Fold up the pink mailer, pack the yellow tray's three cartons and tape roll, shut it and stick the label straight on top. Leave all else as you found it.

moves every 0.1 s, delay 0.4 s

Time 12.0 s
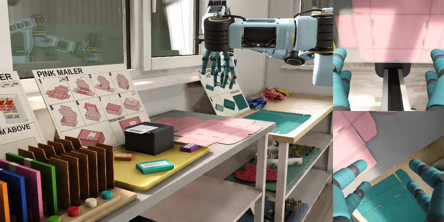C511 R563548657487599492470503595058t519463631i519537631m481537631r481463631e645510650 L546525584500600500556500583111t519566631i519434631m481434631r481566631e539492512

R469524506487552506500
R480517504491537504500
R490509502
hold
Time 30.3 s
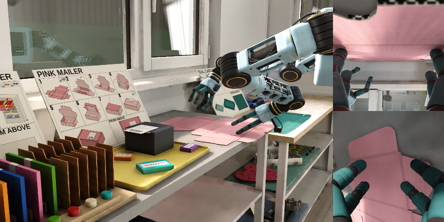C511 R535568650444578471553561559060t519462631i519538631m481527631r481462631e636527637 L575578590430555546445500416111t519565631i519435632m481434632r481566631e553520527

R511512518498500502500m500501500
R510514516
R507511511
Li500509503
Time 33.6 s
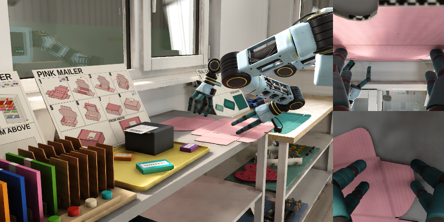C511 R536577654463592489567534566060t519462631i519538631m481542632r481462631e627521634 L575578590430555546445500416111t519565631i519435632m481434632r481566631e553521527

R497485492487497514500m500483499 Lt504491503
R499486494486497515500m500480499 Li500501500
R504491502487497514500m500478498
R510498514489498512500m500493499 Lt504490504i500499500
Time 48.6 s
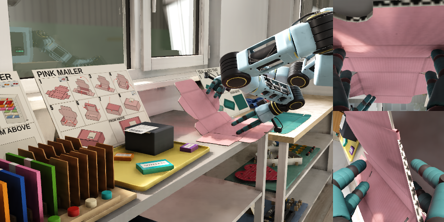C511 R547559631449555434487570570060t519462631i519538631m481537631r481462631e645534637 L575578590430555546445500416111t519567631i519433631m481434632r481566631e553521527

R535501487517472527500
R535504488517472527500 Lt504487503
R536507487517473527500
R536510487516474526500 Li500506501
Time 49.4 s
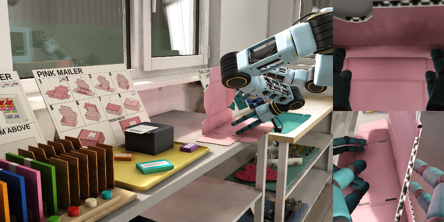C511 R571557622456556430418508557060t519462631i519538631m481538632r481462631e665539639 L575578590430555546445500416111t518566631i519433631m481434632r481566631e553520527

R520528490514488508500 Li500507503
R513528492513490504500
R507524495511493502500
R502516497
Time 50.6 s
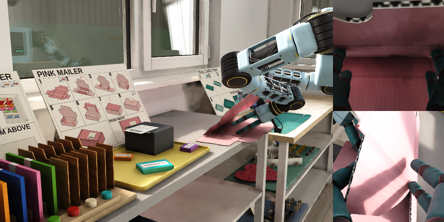C511 R584565617460559430409477533061t519461631i519538631m481536631r481462631e681541636 L575578590430555546445500417111t519566631i519433631m481434632r481566631e553520527

R496502553502505493500t500499500
R509503555507501496500 Lt504486504i500509503
R514503548509499498500m500501499 Lt504486505
R510501531
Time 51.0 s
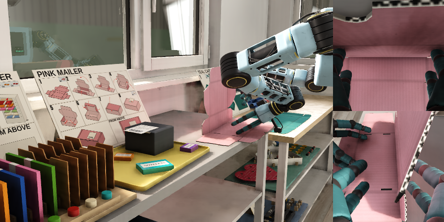C511 R572559629460556428414503551059t519463631i519539631m481535632r481462631e665539640 L575578590430555546445500417111t519566631i519433631m481434632r481566631e553520527

hold
hold
Li500509503
hold
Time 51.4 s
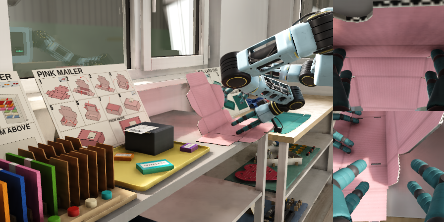C511 R575560646462563432414504552060t519462631i519539631m481537631r481462631e660533643 L575578590430555546445500417111t519566631i519433631m481434632r481566631e553520527

Lt504485504
hold
R498501499 Li500509504
Li500510504
hold
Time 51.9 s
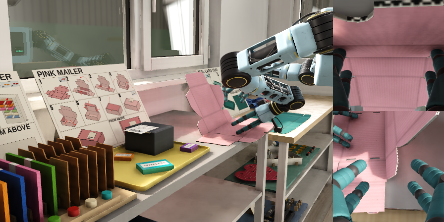C511 R575560648462564433415503552060t519462631i519539631m481538631r481462631e660532644 L575578590430555546445500417111t519566631i519433631m481434632r481566631e553520527

hold
R513496491502499500500t500495500i500504500m500505501r500495500 L495501500497498495500t502487502i500511502m500504500r500495500
R526491480505495501500t500483500i500516500m500517501r500483500 L491492499495495490500t501486500i500514500m500512499r500488500
R528489469512487504500t500473500i500527500m500528500r500473500 L491485496496490485500t500488500i500514501r500488500
R520488463520478506500 L495480490500487482500t500491499i500510499m500510499r500489500
R510489459526471508500 L502481482505483478500t499490499i500509499m500511500r500489500
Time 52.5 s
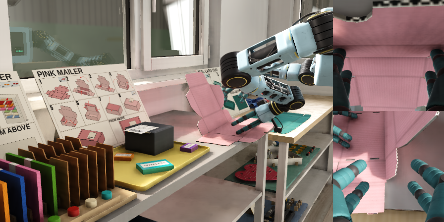C511 R575560648462564433415503552060t519462631i519539631m481538631r481462631e660532644 L575578590430555546445500417111t519566631i519433631m481434632r481566631e553520527

R504491460528468508500 L506484476509480475500t500489499i500510499m500512500r500489499
R500494461529466509500 L509487474512477474500t500489500i500511500m500512500r500489500
R497498463528466508500 L510488473512476473500t500495500i500510500m500505500r500495500e492512466
R493502466527465507500 L510490474512476474500t500496500i500505500m500505500r500495500
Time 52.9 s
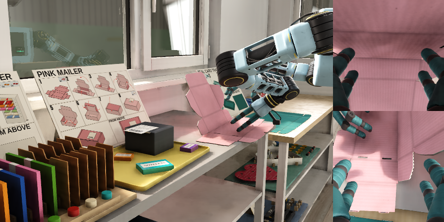C511 R582558640467571437409494541108t519437632i519561632m481561632r481439632e670532645 L573575589436567537453504412089t519552632i519446632m481446631r481554631e550519523

R490507469525465505500 L509491476512476476500t500499500i500501500m500501500r500499500
R486513472522465503500 L508495478511475478500t500486499i500519498m500521498r500480498
R482518475520465501500 L507498480511473480500t500499500i500502500m500503500r500497500
R479523477519464500500 L507503482510470482500m500499500
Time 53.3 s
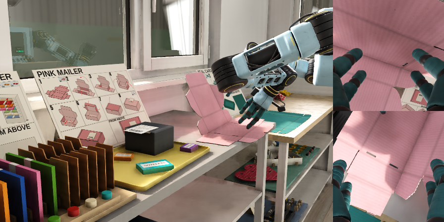C511 R583556628480587455403477499112t519434631i519566631m481566631r481434631e667531646 L576570580450581531481525405065t519540631i519458631m481458631r481542631e546523513

R476527478519463499500 L508507484509467484500
R476529479518465499500 L508510486508465485500t500503500
R478530482516469499500 L509512487507464486500e514520489
R483531487512478499500 L509513488506464487500r500501500e515519490
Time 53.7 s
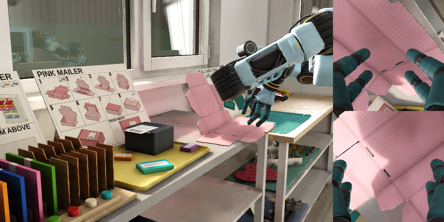C511 R579560618491596474414480453112t519434631i519566631m481566631r481434631e656530644 L579568573465589530518538409047t519532631i519469631m481469631r481532631e546528502

R488531492507487500500 L510513489506466489500e515518491
R492528496 L508510492504476492500
R496524498
R498520499
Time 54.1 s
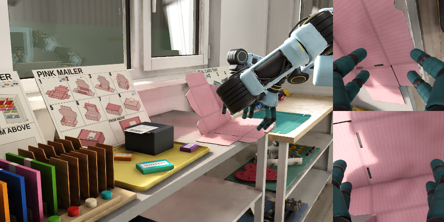C511 R571570612500600494441495419112t519434631i519566631m481566631r481434631e642530639 L582571568471592526559539430059t519538631i519462631m481463631r481537631e550535496

R500515499
R501509499
R501507500
R501507500
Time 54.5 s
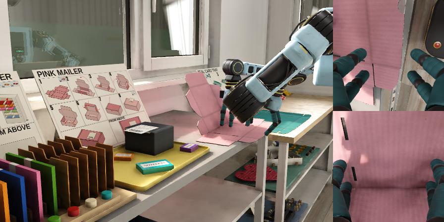C511 R567580610501600500451501413112t519434631i519566631m481566631r481434631e639531636 L584574565474594522582534454059t519538631i519462631m481462631r481538631e554540493

hold
Rm500499500
hold
Ri500499500m500499501
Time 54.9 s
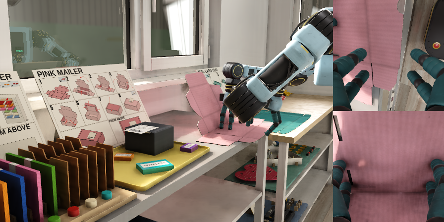C511 R567582610500600500451500413112t519433631i519566631m481567631r481433631e639532635 L585574564474594522582534454059t519538631i519462631m481462631r481538631e554540493

hold
Rt500502500r500502500 L500500501
Rr500502501
Rm500498501
hold
Rt500502501
hold
Rr500503501 L498505500
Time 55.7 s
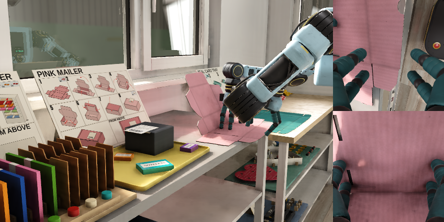C511 R567582610500600500451500413112t519434630i519567631m481567631r481433631e639532635 L585574565474594522582534454059t519538631i519462631m481462631r481538631e554540493

Rt500502502 L495515499
Ri500498501 L492522500
Rm500497500 L490523501
L488517503
L486510506
Rr500503501 L485502507501500499500
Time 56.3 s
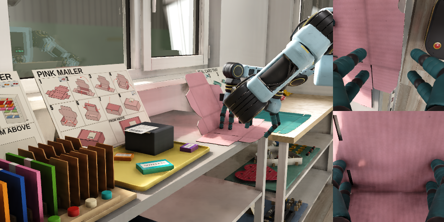C511 R567582610500600500451500413112t519433631i519566631m481567631r481434631e639532635 L583577565473594522582534454059t519538631i519462631m481462631r481538631e554540492

R501507500 L487494507504501497500
Ri500498501 L488486506507503494500
Rt500503500m500498501 L489480505510504491500t500497500
Rm500498502 L488476507509504489500t500495500r500497500
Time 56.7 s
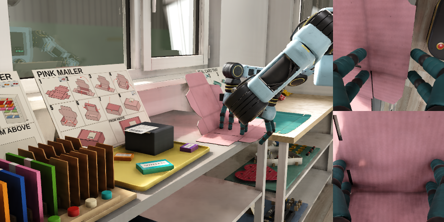C511 R567582610500600500451500413112t519433631i519566631m481566630r481433631e639532635 L579583566474594522582534454059t519538631i519462631m481462631r481538631e554540489

L486474508506503490500t500493500r500496500e489484487
Rt499503501 L483476511503501490500t500492500r500495500e489485497
Ri500497502r500504502 L479479513499500491500t500491500
L475485515496500490500r500496500
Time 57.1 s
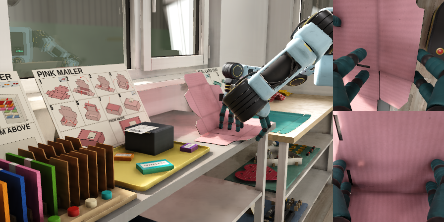C511 R566582610500600500450500413112t519434631i519567631m481566630r481433631e638532635 L576579568482594530583531454065t518543631i519462631m481462631r481541631e552537485

Rm500497501 L472491517494500488500t501492500
L471497517494500488500
L472502516494499488500t501493500
L474506515495499491500
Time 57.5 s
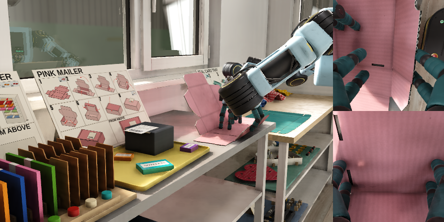C511 R567582610500600500450500413112t518434631i519567631m481566631r481434631e639532635 L570571571493594532585522452062t518540631i519462631m481462631r481538631e549532482

Ri500496501 L477509513497499493500t500496500
L482509510498500496500
L488508507t499498500
L499501500500500501500r500494500
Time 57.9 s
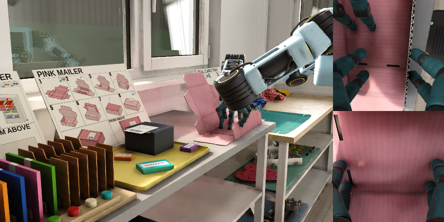C511 R567582610500600500450500413112t518434631i519567631m481566631r481434631e639532635 L562571576507597525587506451058t519536631i519462631m481462631r481538631e547530487

Rr500504501 L514492491502500504500t499500499r500493500
Ri500496501 L525486478505500504500r500492500
L528487465508500502500t500501500
Rt500502502 L521484457512500497500t500502500r500495500
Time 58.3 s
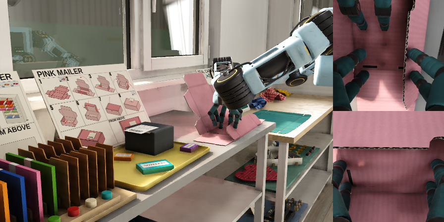C511 R567582610500600500450500413112t518434631i519567631m481566631r481434631e639532635 L556573579513597522587500451056t519535631i519462631m481462631r481541631e547530491

Ri500495502 L511476454516501491500e508477424
L504475462515502490500t501502500r500502500
Rm500496501 L501482477r500503500
Rm500497501r500504502 Lt500501500r500504500
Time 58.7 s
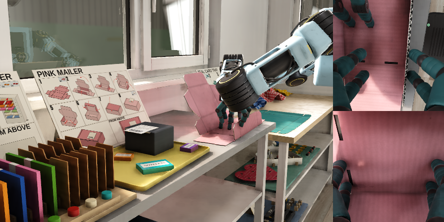C511 R567582610500600500450500413112t518434631i519567631m481566631r481434631e639532635 L563569572509595529587506452057t518536631i519462631m481462631r481535631e547530484

hold
Rt500503501 L501500500500500499500
hold
hold
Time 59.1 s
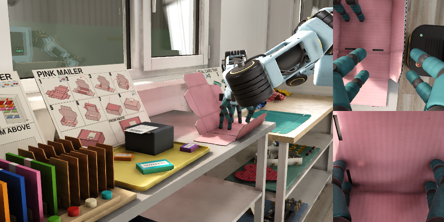C511 R566582610500600500450500413112t518433632i519566631m481565631r481434631e639532635 L565562560517589543587506452059t519538631i519462631m481462631r481536631e549523462

Ri500496502
Rt500503500
L498499499501500499500t500506500i500494500m500494500r500506500
L481495492506501494500t500508500i500492500m500492500r500508500
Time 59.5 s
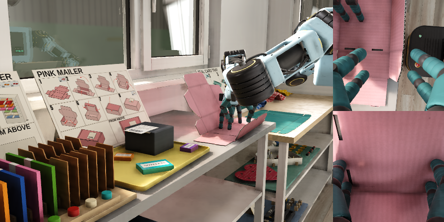C511 R566582610500600500450500413112t519434631i519566631m481566631r481434631e639532635 L565562560519588543587505452059t518538631i519462631m481462631r481538631e550522461

Rt500503501 L460491485512501489500
L444488481517500487500
L438489485517500487500
L439495499513499491500
L441502514508500494500
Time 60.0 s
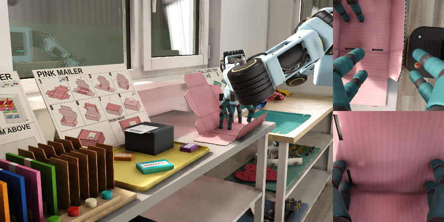C511 R566582610500600500450500413112t519434631i519566631m481566631r481434631e639532635 L564562559520587544587504451068t518542631i519458631m481458631r481542631e550521459

Rm500498501 L443509527504500498500
L445513533
L455513536
Rt500503502i500495502 L468510537
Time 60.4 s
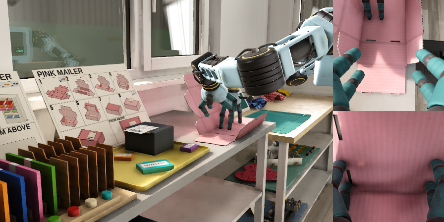C511 R566582610499600500450500413112t519434631i519566631m481566631r481434631e639532635 L544558555533574559587500451075t518546631i519454631m481455631r481545631e553515451

L490503534
L510496528
L524488513
L530482498
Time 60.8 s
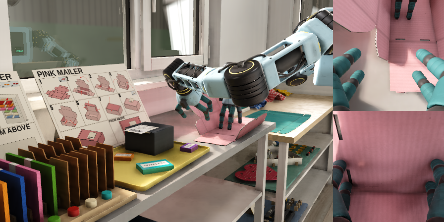C511 R566582610500600500450500413112t519434631i519566631m481566631r481434631e639532635 L525561564535570561587499451075t518546631i519454631m481455631r481545631e548524467

Rr500504501 L531482488e503491474
Rt499503501 L532484484
L532488484i500501500
Ri500495501r500504501 L531491484
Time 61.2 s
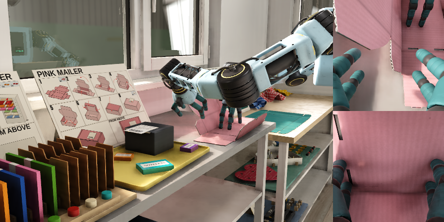C511 R566582610500600500450500413112t519434631i519566631m481566631r481434631e639532635 L525561574535571561587500451075t518546631i519454631m481455631r481545631e546526475

L529494485
L526497487
L525499490
Rt500503501i500495502 L524500495i500502500
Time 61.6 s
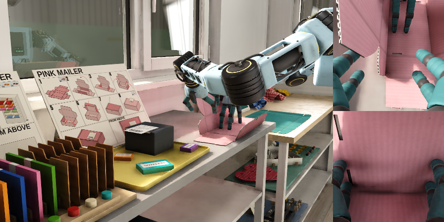C511 R566582610500600500450500413112t518434631i519566631m481566631r481434631e639532635 L535555569533571562588501452075t518546631i519454631m481455631r481545631e547522466

L523499499
L522500502i500505500
L520500504i500506500
L517500505i500506501
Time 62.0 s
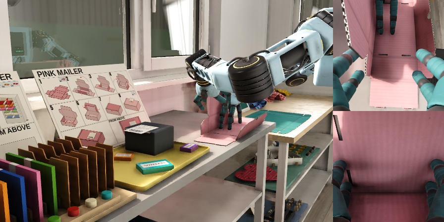C511 R567582610500600500450500413112t518434631i519566631m481566631r481434631e639532635 L544554564533571562588501452077t518546631i519452631m481455631r481545631e550520458

L509500504i500507501
Rr500503502 L499499501i500507501
L484500496i500507501
L471500494i500507500
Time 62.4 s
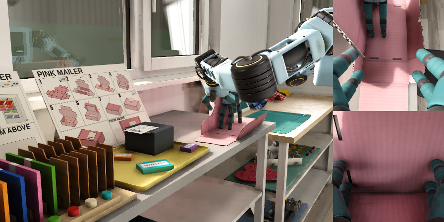C511 R567582610500600500451500413112t518434631i519566631m481566631r481434631e639532635 L552554564534571561588500452078t518546631i519451631m481455631r481545631e551519456

Rt501503501i500495503 L462501497500500500500
L460503501
L462506500i500498500
Ri500495502 L468510494i500496500
